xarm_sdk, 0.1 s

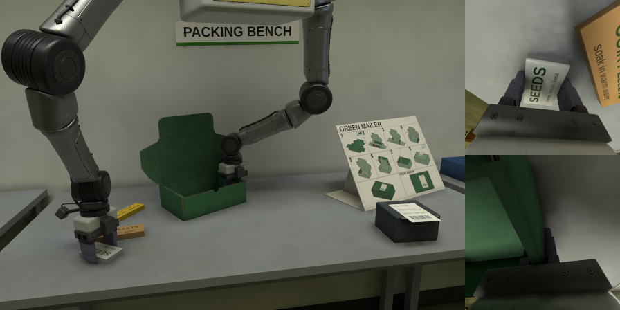R 261 -70 831, 0 0 -100, 20 -98 0, 9. L 45 409 818, 0 0 -100, 64 -77 0, 58. Base. Camera -803 417 1245, 88 -40 -24, -42 -91 -3
right.set_servo_cartesian([260.6, -70.3, 831.1, -179.8, 0.0, 11.8])
right.set_gripper_position(85)
left.set_servo_cartesian([45.3, 409.1, 818.2, -179.9, 0.3, 39.6])
left.set_gripper_position(521)
base.move(0.0, 0.0, 0.0)

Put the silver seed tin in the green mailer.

right.set_gripper_position(77)
left.set_servo_cartesian([45.3, 409.1, 826.6, -179.9, 0.3, 39.6])
left.set_gripper_position(482)
